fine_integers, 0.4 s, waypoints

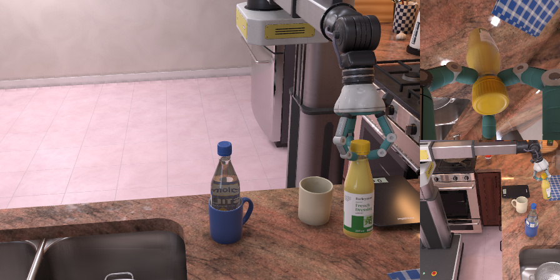R 53 990 243, 0 37 -93, 0 93 37, 26, tips 0 -24 133, 17 9 132, -18 8 132. Camera 409 1770 694, -7 -89 -44, -100 9 -3
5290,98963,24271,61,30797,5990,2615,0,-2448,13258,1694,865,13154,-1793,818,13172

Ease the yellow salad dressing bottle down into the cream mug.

5303,98936,28266,59,30850,5704,1150,0,-560,11907,-733,-446,11011,766,-379,10977
